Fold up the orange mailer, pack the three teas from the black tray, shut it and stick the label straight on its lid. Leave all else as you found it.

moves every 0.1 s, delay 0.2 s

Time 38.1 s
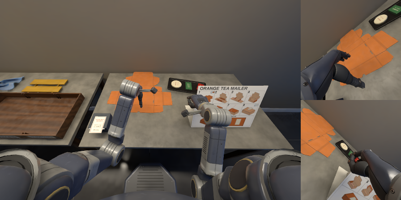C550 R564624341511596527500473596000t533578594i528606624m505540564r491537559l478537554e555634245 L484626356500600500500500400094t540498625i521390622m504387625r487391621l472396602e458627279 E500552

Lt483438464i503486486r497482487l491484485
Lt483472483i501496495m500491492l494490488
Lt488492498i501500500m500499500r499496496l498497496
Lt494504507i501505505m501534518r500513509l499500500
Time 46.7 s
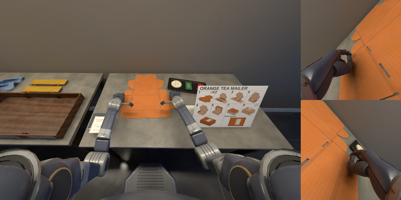C550 R549670391515595527497473596000t533578594i528608622m505540564r491537559l478537554e567627276 L439669386484595527503528404000t532422595i529391622m505460564r490462559l478462554e442630269 E500552

R499509497 L501509498
R499509496 L503508496
R498506493 L504505493
R498504489 L506502489
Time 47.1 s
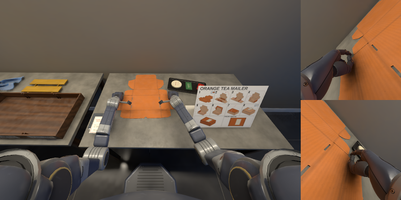C550 R547673393515595528497472596000t533578594i529610622m505540564r491537559l478537554e566626279 L437672390484595527503528404000t532422595i529390621m505460564r490462559l478462554e441629272 E500552

R505503486i501497501 L512502482499498500500
R513502484499498499500 L517501477499497500500
R515502485499497500500i500495502 L517501477
R512502487499498500500i500494502 L514501480499498500500i501504501
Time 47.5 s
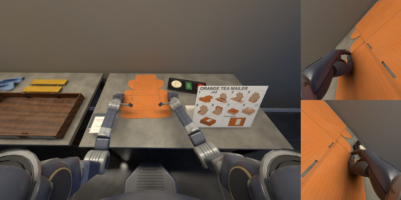C550 R547674389515595529497471596000t533578594i529614620m505540564r491537559l478537554e566628275 L440674385484595527504528404000t532422595i528387620m505460564r490462559l478462554e443631268 E500552

R509502490499498500500i500493503 L510501483499498500500
R507502492i499492503 L507501486i501505502
Ri499492503 L504501491500499500500i501506502
Ri499492503
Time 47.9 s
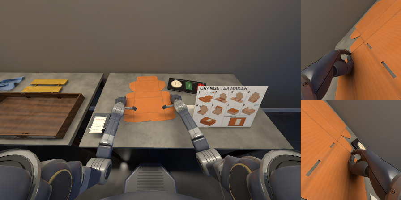C550 R552674385513595529494471596000t533578594i529613620m505540564r491537559l478537554e567630269 L445674377483595527507528404000t532422595i528388620m505460564r490462559l478462554e445633261 E500552

R501502497i499492503 Li501506502
Ri499491503
Li501505502
Li501505502
